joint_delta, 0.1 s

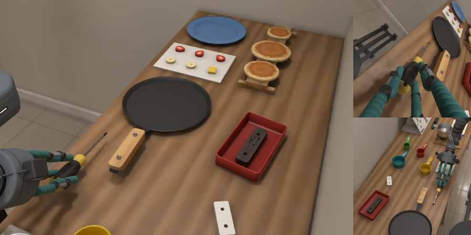R joints 94 -95 39 130 66 57 -92, 338 71 59, 0 75 -66, -3 66 75, 39. Torso joints 777. Camera 758 -301 647, -30 70 -65, 91 40 1

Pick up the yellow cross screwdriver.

R459499382528462466606491
